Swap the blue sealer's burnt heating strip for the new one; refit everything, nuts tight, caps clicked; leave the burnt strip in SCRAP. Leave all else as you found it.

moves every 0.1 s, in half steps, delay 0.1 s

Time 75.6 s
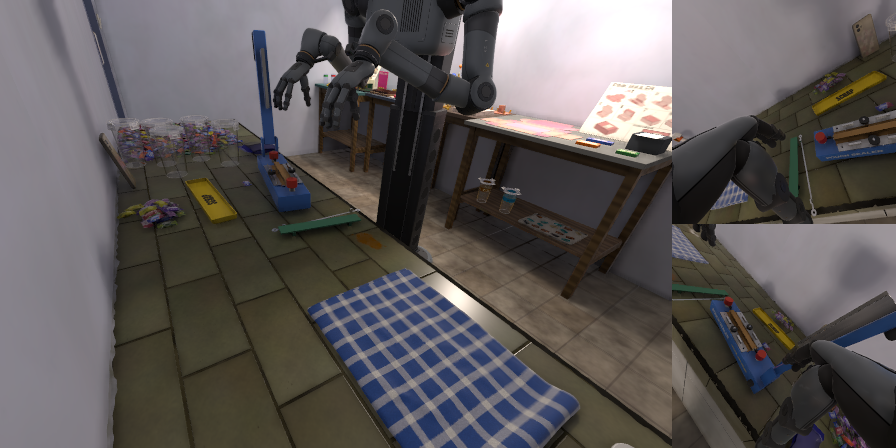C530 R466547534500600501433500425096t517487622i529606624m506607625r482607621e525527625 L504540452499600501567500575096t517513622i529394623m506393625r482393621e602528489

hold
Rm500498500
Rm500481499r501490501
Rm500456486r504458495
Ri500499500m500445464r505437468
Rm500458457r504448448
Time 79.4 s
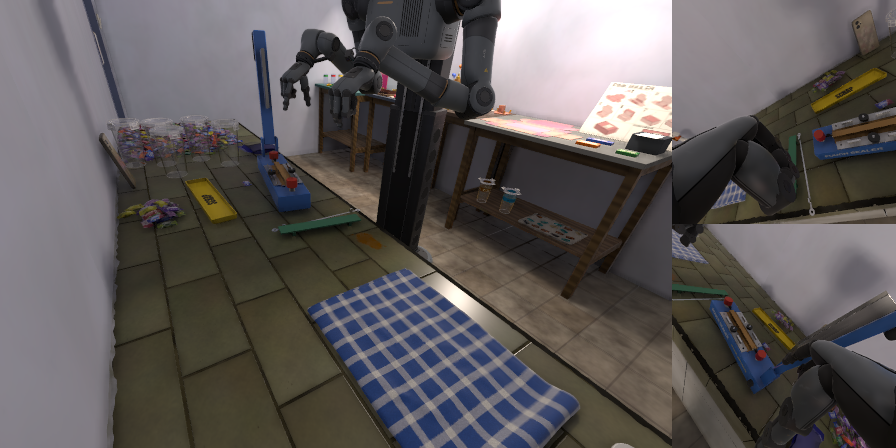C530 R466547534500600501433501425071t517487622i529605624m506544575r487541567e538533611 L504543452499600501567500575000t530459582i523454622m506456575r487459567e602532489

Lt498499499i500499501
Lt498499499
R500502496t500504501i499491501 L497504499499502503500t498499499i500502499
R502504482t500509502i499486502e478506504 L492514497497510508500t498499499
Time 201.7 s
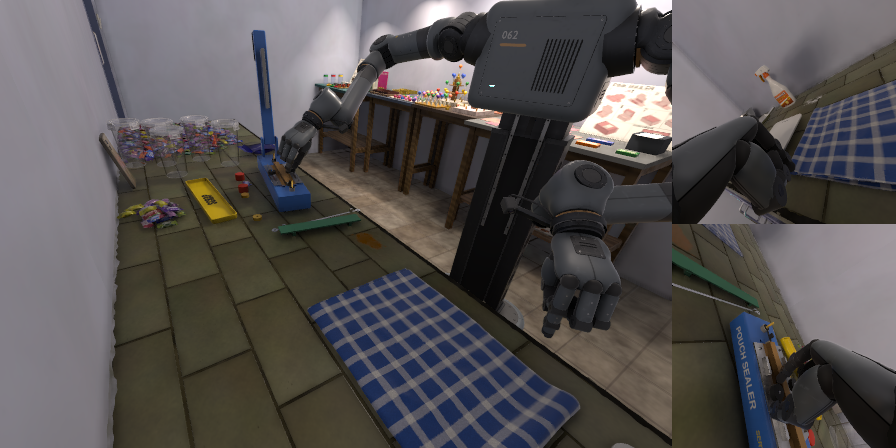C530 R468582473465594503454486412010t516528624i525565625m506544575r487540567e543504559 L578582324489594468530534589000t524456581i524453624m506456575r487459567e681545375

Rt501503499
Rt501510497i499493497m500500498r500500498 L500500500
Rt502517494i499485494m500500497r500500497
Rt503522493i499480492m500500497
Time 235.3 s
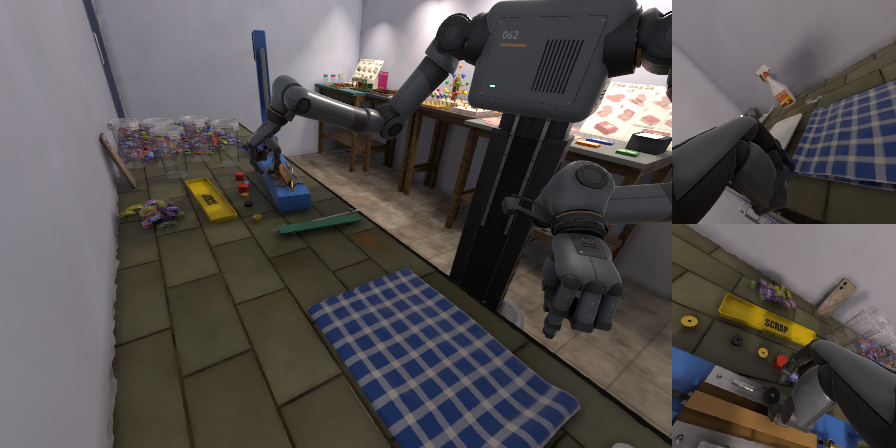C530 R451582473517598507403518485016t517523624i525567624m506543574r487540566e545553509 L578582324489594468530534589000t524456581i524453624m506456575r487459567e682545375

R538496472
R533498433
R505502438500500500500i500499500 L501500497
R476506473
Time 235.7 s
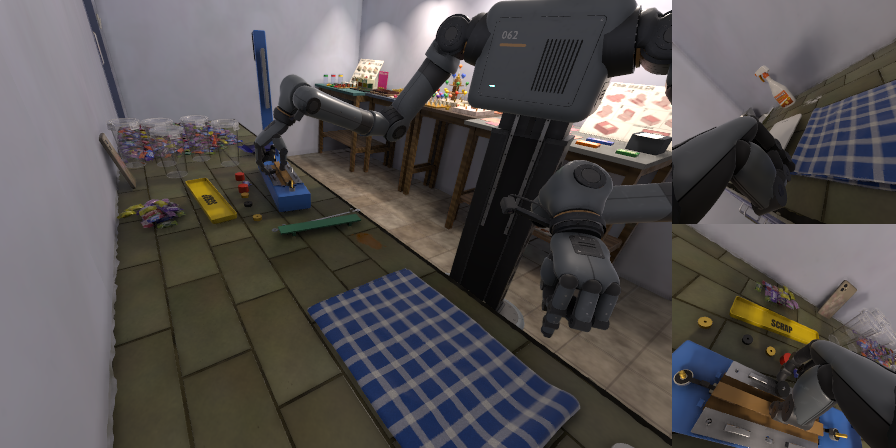C530 R457581465517598507403517485014t517525624i525568625m506543575r487540566e548555508 L578583324489594468530534589000t524456581i524453624m506456575r487459567e681545375

R461504526
R468502566
R497498564 L499498503
R523494530t500505499
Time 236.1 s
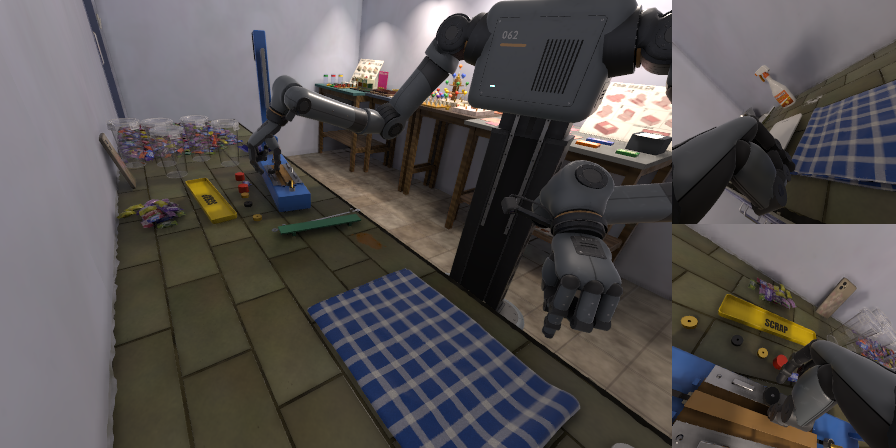C530 R452582474517598506403517485015t517524624i525568625m506543575r487540566e546553511 L578582324489594468530534589000t524456581i524453624m506456575r487459567e681545375

R537496474t500501499
R533498433 L503502497
R505502438t500499500
R476506473
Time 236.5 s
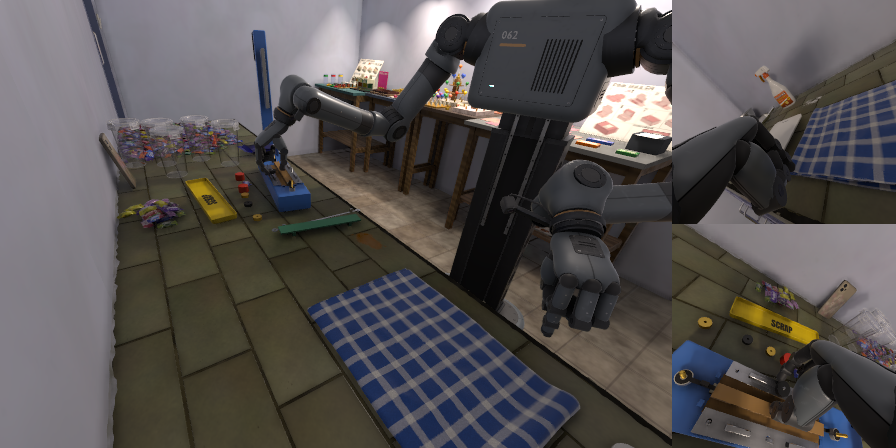C530 R457581465516598507403517485014t517525623i525568625m506543575r487540566e548555508 L578583323489594468530534589000t524456581i524453624m506456575r487459567e681545375

R461504526
R468502565
R497496562t500502500 L499498503
R524494529
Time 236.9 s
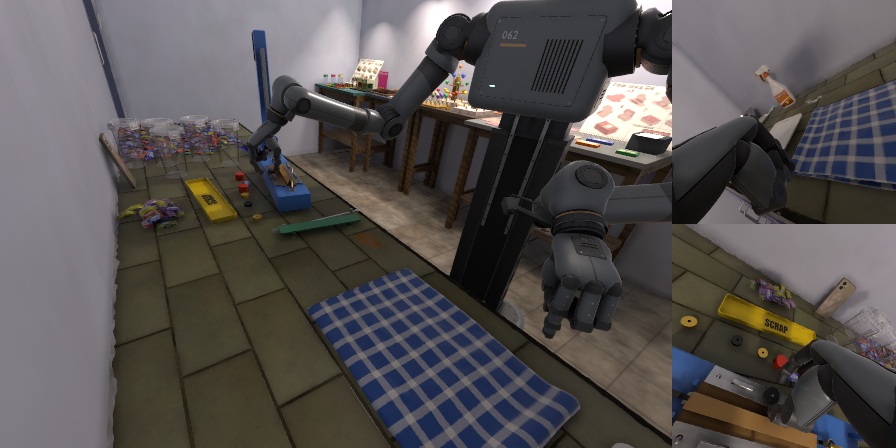C530 R452581474517598506403518485016t517523624i525568625m506543575r487540566e546553511 L578582324489594468530534589000t524456581i524453624m506456575r487459567e681545375

R537496474
R533498433
R505502438
R476506473i500496500
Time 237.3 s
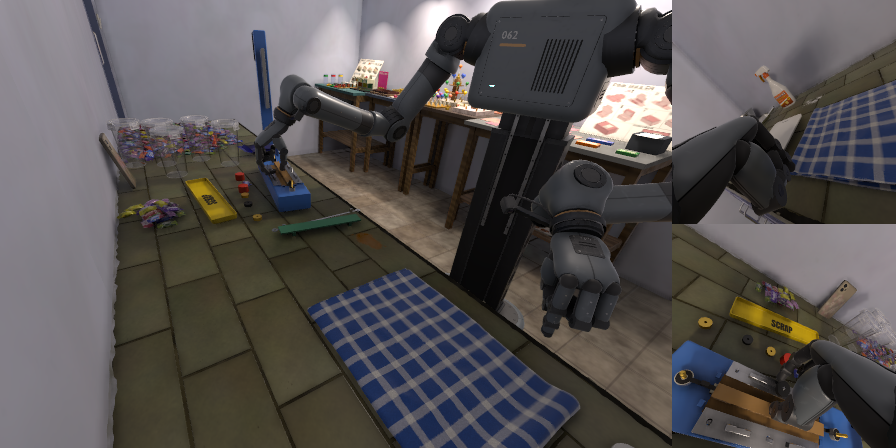C530 R457581465516598507403517485014t517525624i525568625m506543575r487540566e548555507 L578582323489594468530534589000t524456581i524453624m506456575r487459567e681545375

R461504526i500499500
R467502567
R497498564
R522494534
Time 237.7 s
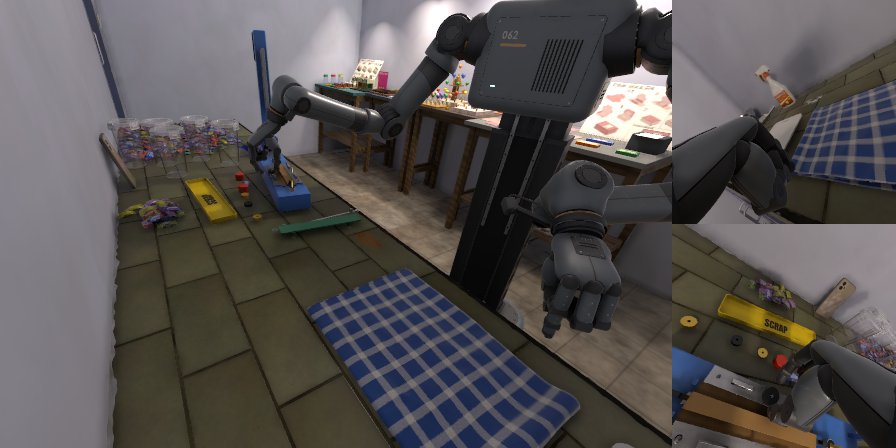C530 R451582473517598507403518485016t517523624i525567625m506543575r487540566e545553509 L578582324489594468530534589000t524456581i524453624m506456575r487459567e681545375

R524496512
R511498500
R501500497
hold
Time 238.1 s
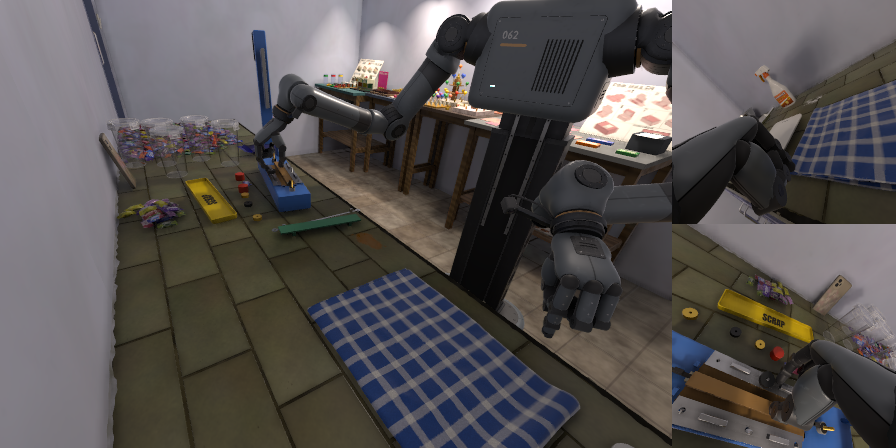C530 R455581475516598506403517485014t517525624i525567625m506543575r487540566e548554512 L578582324489594468530534589000t524456581i524453624m506456575r487459567e681545375

hold
hold
R515498462
R524500430
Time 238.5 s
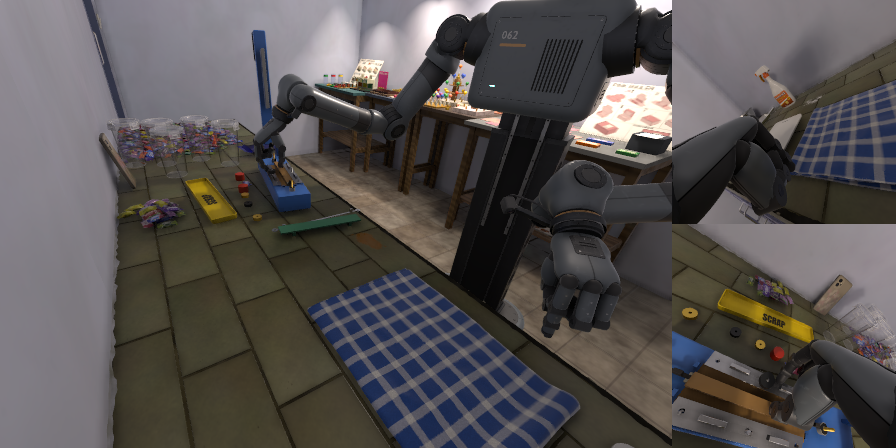C530 R456581472517598506403517485015t517525624i525568625m506543575r487540566e548555511 L578582324489594468531534589000t524456581i524453624m506456575r487459567e681545375

R505504438
R479506474
R465504527
R468502566
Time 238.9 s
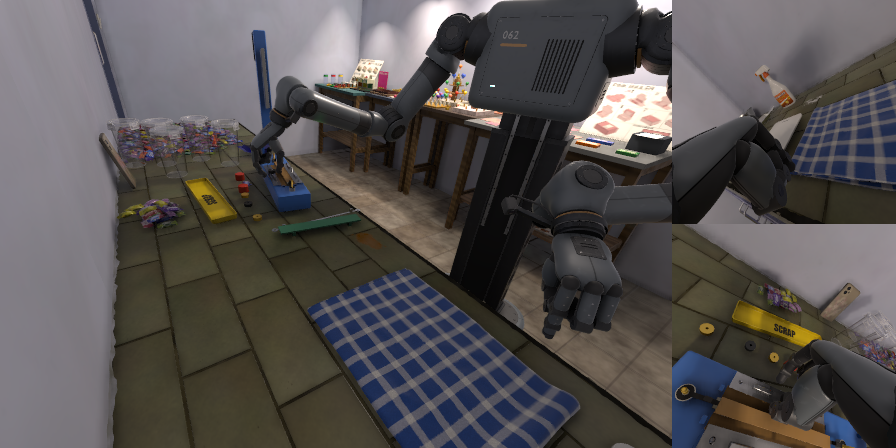C530 R453582466517598507403518485015t517525624i525568625m506543575r487540566e546553507 L578583323489594468530534589000t524456581i524453624m506456575r487459567e681545375

R493498563
R519494527
R536494473e517512504
R532496435
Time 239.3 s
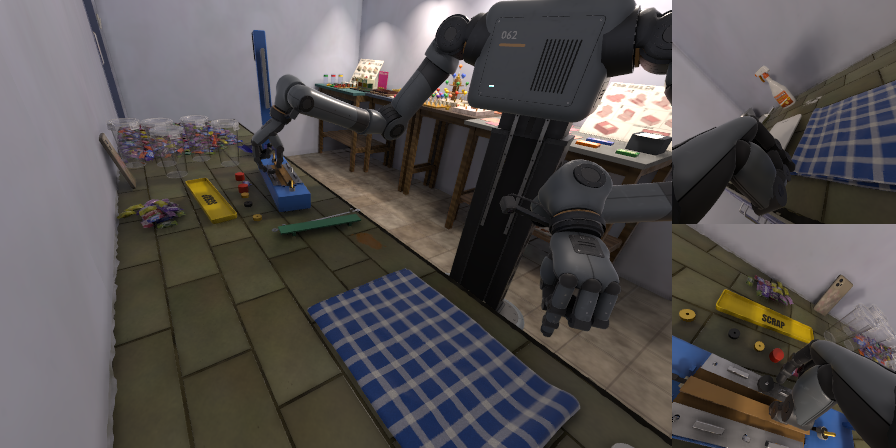C530 R454581474517598506403517485014t517525624i525567625m506543575r487540566e547554511 L578582324489594468531534589000t524456581i524453624m506456575r487459567e681545375

R508500460
R483502507
R478498522 L501498502
hold
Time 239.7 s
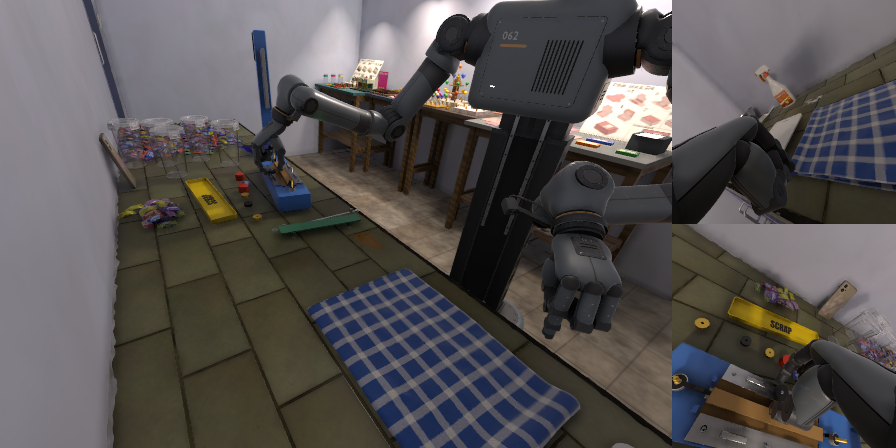C530 R454581469517598507403517485014t517525624i525568625m506543575r487540566e546554510 L578582324489594468530534589000t524456581i524453624m506456575r487459567e681545375

R499500503 L500500500
hold
R502500499
hold
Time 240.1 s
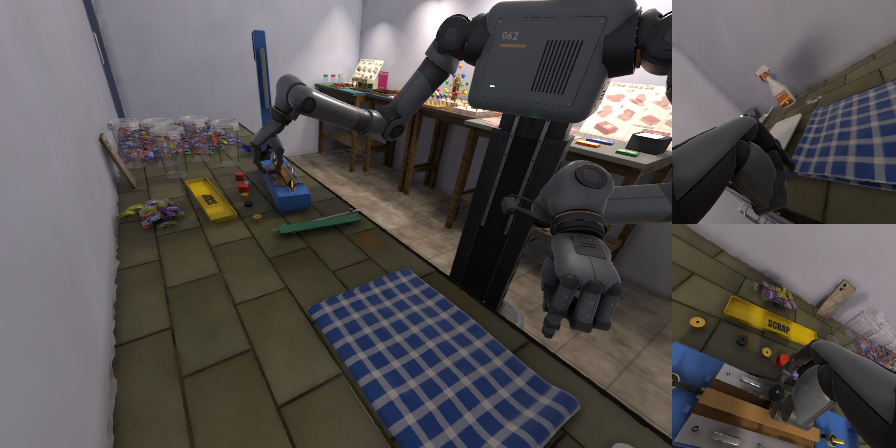C530 R454581469517598506403517485014t517525624i525567625m506543575r487540566e546554510 L578582323489594468530534589000t524456581i524453624m506456575r487459567e681545375

hold
hold
R501498497500486506500t500498500i500502500
R501498497501472514500
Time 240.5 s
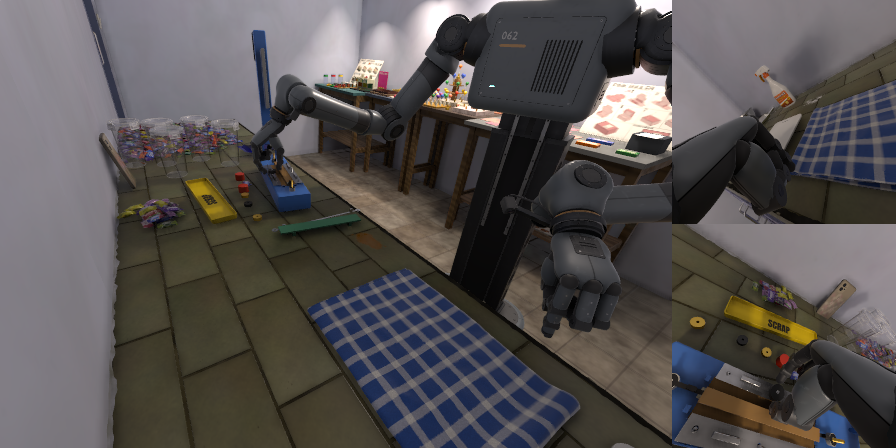C530 R454581469516598507403517484014t517525624i525568625m506543575r487540566e546554510 L578582324489594468530534589000t524456581i524453624m506456575r487459567e681545375

R504496500503458523500
R506496500504448526500
R506496500505442528500
R504496500502442527500
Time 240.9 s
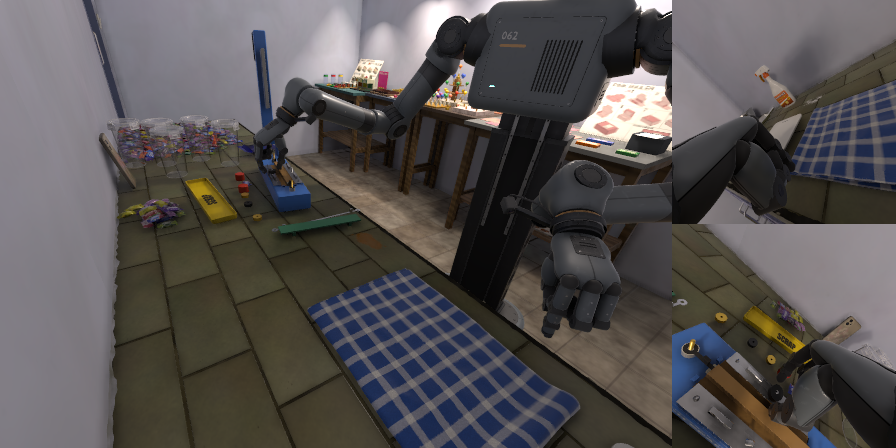C530 R454580469493599512415500448017t517523624i526569625m506543575r487540566e552554520 L578582324489594468530534589000t524456581i524453624m506456575r487459567e681545375

R504498500502442527500
R504498500502442527500
R504500500503452523500
R503500501501462519500
